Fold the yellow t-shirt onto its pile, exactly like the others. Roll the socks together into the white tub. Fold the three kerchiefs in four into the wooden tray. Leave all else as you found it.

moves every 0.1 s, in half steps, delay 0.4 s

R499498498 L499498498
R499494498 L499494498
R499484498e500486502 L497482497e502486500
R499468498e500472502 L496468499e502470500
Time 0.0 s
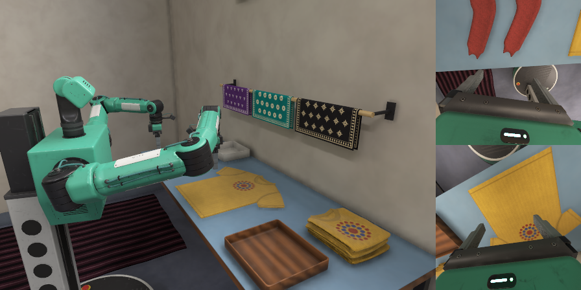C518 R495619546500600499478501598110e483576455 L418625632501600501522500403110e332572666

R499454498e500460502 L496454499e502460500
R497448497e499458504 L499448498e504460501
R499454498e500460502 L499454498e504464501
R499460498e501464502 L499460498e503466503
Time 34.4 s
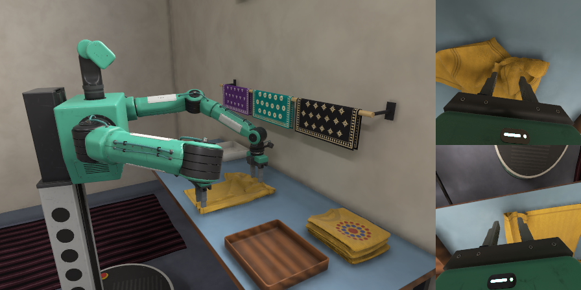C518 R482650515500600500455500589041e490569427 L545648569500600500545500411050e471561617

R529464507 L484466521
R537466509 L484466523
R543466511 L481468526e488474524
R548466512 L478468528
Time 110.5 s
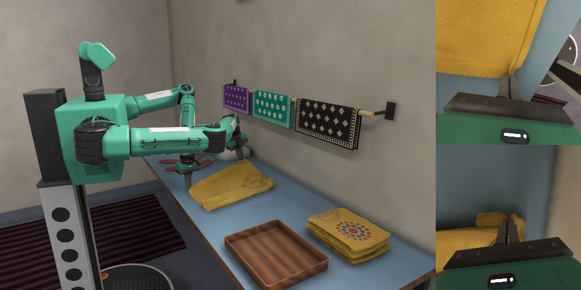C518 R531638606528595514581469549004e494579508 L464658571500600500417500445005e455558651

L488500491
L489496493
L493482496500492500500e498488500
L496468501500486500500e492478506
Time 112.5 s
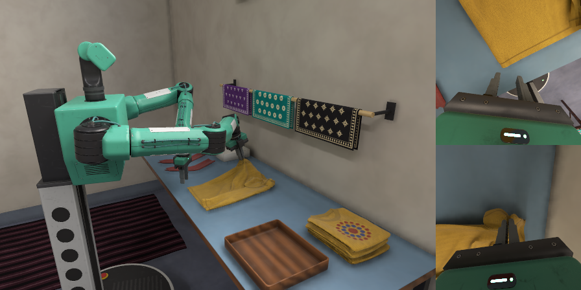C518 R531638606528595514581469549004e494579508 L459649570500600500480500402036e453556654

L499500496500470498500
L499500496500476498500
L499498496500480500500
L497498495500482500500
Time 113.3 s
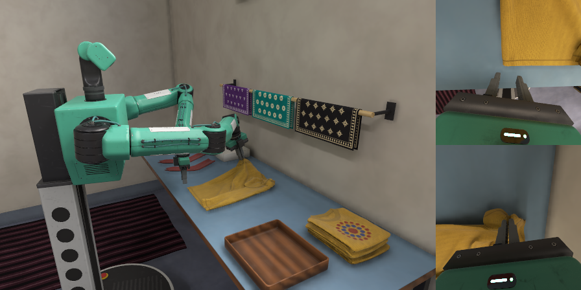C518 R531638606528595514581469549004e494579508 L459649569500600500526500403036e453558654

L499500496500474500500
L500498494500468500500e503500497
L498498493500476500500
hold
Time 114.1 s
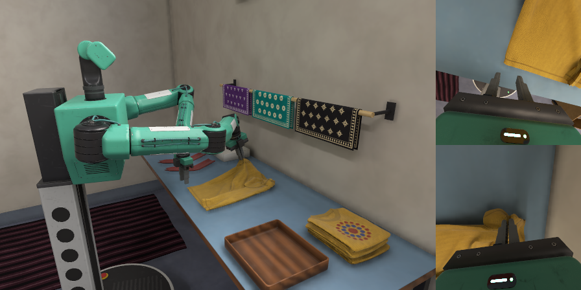C518 R531638606528595514581469549004e494578508 L460649567500600500556500417036e454559653

L513518514500506500500
L527536525500514500500
L526540527500516500500
L518532517500514498500
L508526508500508498500
L502520500
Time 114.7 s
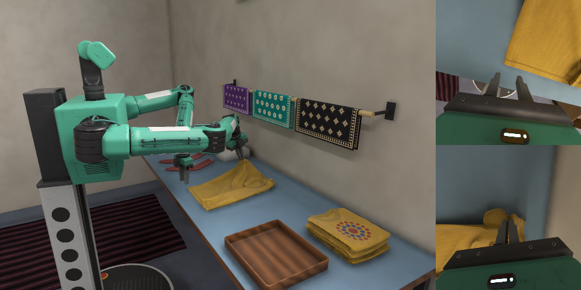C518 R531637606528595514581469549004e494578508 L461650568500600500554500416036e453560654

L499514498
L499508498500500500494
L499504496
L500502494502500500494
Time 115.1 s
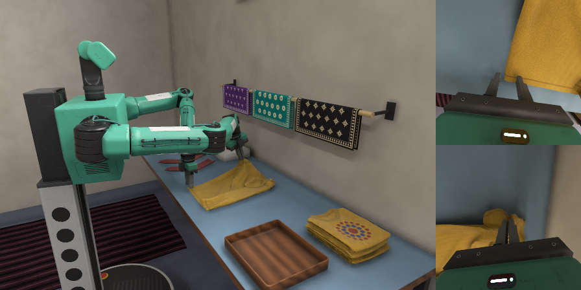C518 R531638606528595514581469549004e494578508 L465658573500600500546500411036e452564656

L502502492
L502502492500500500492
L502502490
L502502492500500500495
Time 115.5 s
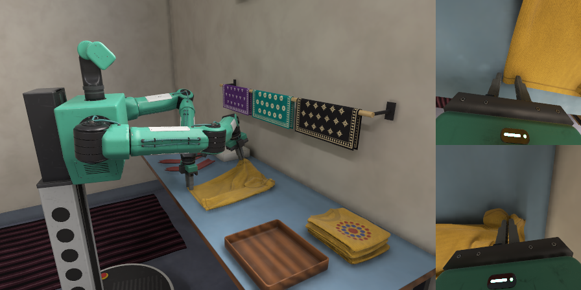C518 R531637606528595514581469549004e494578508 L465660573500600499546499411030e452565656

L502502490
L500502492502500500496
L500502492
L502502492
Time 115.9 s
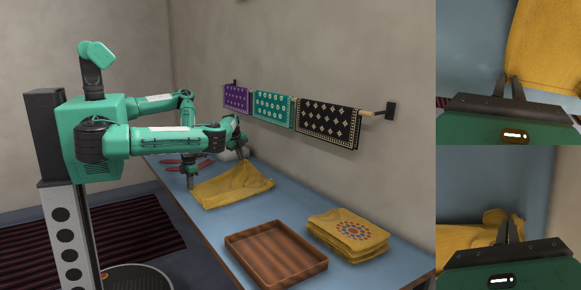C518 R531638606528595514581469549004e494579508 L466660571500600499546499411016e453565655

L502502492500500500495
hold
hold
hold
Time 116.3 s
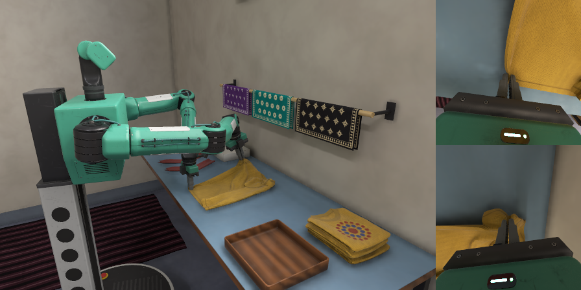C518 R531638606528595514581469549004e494579508 L466660570500600500546500411005e454566654

hold
R501498496511496507500 L499492496504500501500
R506496493523492514500 L500480494507500504500e511482482
R509496490530488518500 L501474490509500504500e514474477
R507496489530488518500 L501472490509500504500
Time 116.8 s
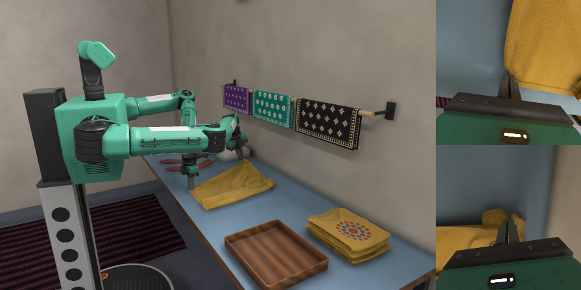C518 R531638606528595514581469549004e494579508 L467660569500600500545500411003e455566653

R506496491529490516500 L502474490509500504500
R506498491529490516500 L502478490509500504500
R509496490529492518500 L504478485513500507500
R510496486528496522500 L507480479518500509500
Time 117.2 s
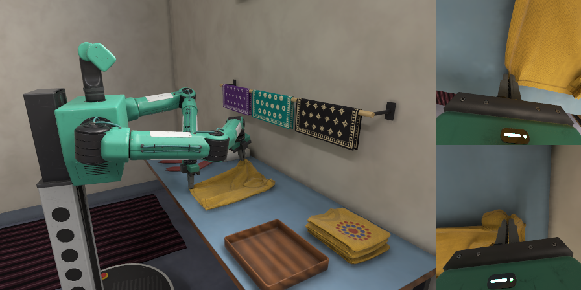C518 R533638605517594531581469549004e496583500 L467656568498600505545505411003e456563650

R510496486528496522500 L511482474520500509500
R510496486528496522500 L512482468520500509500
R512496486528498522500 L510484468520500509500
R510496486528498522500 L510490468520500509500
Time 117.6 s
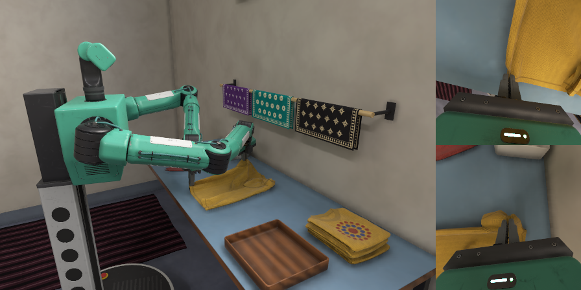C518 R535637603503587550582470548004e497590491 L468651566493599513545514412003e460559644

R512498485528500522500 L509496471520500509500
R512500485528502522500 L509502473520500511500
R512502485528502522500 L508506477520502511500
R510502486528502522500 L508508477520502509500e515510432
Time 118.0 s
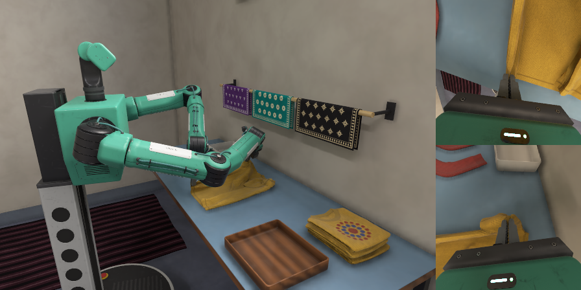C518 R537637600490576564585474545004e496599485 L470649560487596525544529415003e466557630

R510502486529504524500 L507508479520500509500
R510502486529504524500 L507508481518500509500
R510502486528506522500 L504510485515500508500
R509502488526506521500 L503510488511500505500
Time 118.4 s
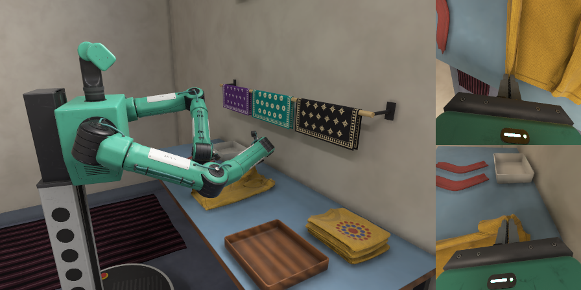C518 R540637597478557579590480540004e493607482 L473649554479589541540546421003e471559616

R507504487526508521500 L501510490511500505500
R507504487526508521500 L501512490511500505500
R507506487526508521500 L501514490509500504500
R507504489526506521500 L500512494509500504500
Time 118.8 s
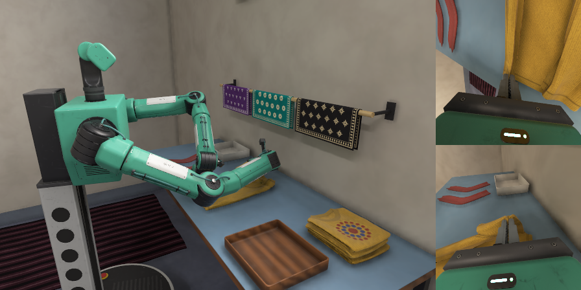C518 R542638594473536589594488533004e489616482 L475651550474582551537558427003e473562604

R503504495515504512500 L499508496
R500498498505502503500
L498498501
R496498501
